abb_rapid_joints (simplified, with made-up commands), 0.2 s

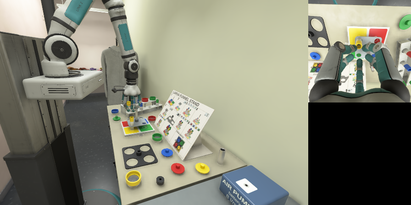R joints -31 24 141 1 17 -23, 328 167 157, -3 -1 -100, 59 80 -3, 32, tips 0 -24 147, 23 -8 146, 14 19 147, -14 19 146, -23 -8 147. Torso joints 865. Base. Camera 406 -648 473, 7 94 -32, 100 -7 2
MoveAbsJ [-31.5,23.7,141.2,1.1,16.7,-23.2], v10, fine, tool0;
g_MoveTo 32.2;
Set_thumb [0.0,-24.4,146.5];
Set_index [23.0,-7.7,146.4];
Set_middle [14.1,19.4,146.5];
Set_ring [-14.1,19.3,146.4];
Set_little [-23.4,-7.5,146.9];
Set_torso [864.6];
Set_base [0.0,0.0,0.0];

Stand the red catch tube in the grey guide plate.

MoveAbsJ [-33.7,16.3,140.9,0.7,23.9,-20.1], v300, fine, tool0;
g_MoveTo 34.5;
Set_thumb [0.0,-24.8,146.5];
Set_index [23.7,-8.0,146.4];
Set_middle [14.6,20.1,146.6];
Set_ring [-14.4,20.1,146.4];
Set_little [-24.1,-7.9,146.9];
